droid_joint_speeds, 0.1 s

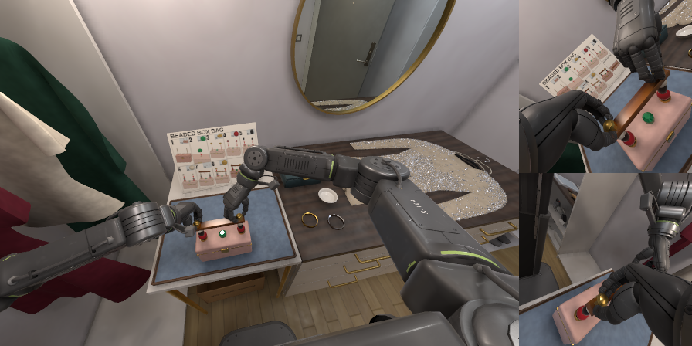R joints 74 27 -85 91 110 -70 -58, 434 -1 1053, -8 -4 -100, -45 89 0, 19, tips 13 24 104, 19 55 105, 5 55 106, -8 34 55, -18 33 50. L joints 54 57 -72 134 36 -72 66, 431 132 1053, -2 -9 -100, -97 23 0, 16, tips 13 -25 104, 20 -54 105, 5 -54 105, -8 -34 54, -18 -33 49. Torso joints 865. Base. Camera 134 -13 1538, 70 -12 -71, -17 -98 0

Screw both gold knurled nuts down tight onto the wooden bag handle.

[-0.02, 0.30, -0.06, 0.43, -0.35, 0.59, 1.04, 0.97, -0.002, -0.038, 0.008, 0.005, 0.024, 0.010, 0.000, 0.014, 0.012, 0.000, 0.000, 0.000, 0.000, 0.000, 0.000, 0.10, 0.21, -0.04, -0.18, 0.62, 0.72, -1.08, 0.99, 0.000, 0.000, 0.000, 0.000, 0.000, 0.000, 0.000, 0.000, 0.000, 0.000, 0.000, 0.000, 0.000, 0.000, 0.000, -0.001, 0.000, 0.000, 0.00]
